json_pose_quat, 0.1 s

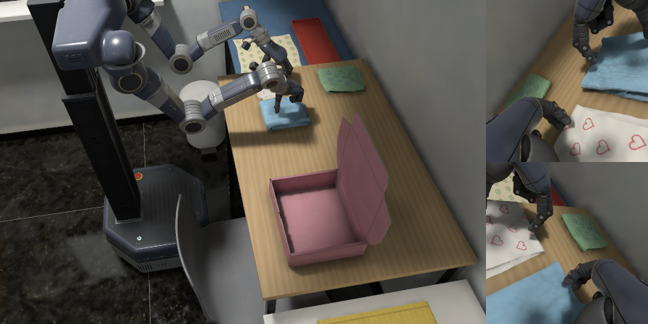R 594 -114 919, 1 1 -100, 85 53 1, 81, tips 15 -1 124, 23 95 126, 6 95 125, -10 40 66, -21 39 60. L 592 69 909, 1 -1 -100, -85 53 -2, 73, tips 15 -2 125, 24 -90 125, 7 -91 125, -10 -40 66, -21 -39 60. Base. Camera 257 -1222 1996, 10 62 -78, 99 -17 -1
{"right": {"position": [0.594, -0.114, 0.919], "rotation": [0.002, 0.486, 0.874, 0.004], "gripper": 0.081, "thumb": [0.015, -0.001, 0.124], "index": [0.023, 0.095, 0.126], "middle": [0.006, 0.095, 0.125], "ring": [-0.010, 0.040, 0.066], "little": [-0.021, 0.039, 0.060]}, "left": {"position": [0.592, 0.069, 0.909], "rotation": [0.004, -0.484, 0.875, -0.007], "gripper": 0.073, "thumb": [0.015, -0.002, 0.125], "index": [0.024, -0.090, 0.125], "middle": [0.007, -0.091, 0.125], "ring": [-0.010, -0.040, 0.066], "little": [-0.021, -0.039, 0.060]}, "base": [0.000, 0.000, 0.000]}

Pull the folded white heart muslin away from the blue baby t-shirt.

{"right": {"position": [0.594, -0.114, 0.905], "rotation": [0.003, 0.486, 0.874, 0.004], "gripper": 0.082}, "left": {"position": [0.594, 0.069, 0.895], "rotation": [0.001, -0.484, 0.875, -0.005], "index": [0.023, -0.090, 0.125], "middle": [0.007, -0.090, 0.125], "ring": [-0.010, -0.041, 0.065]}}
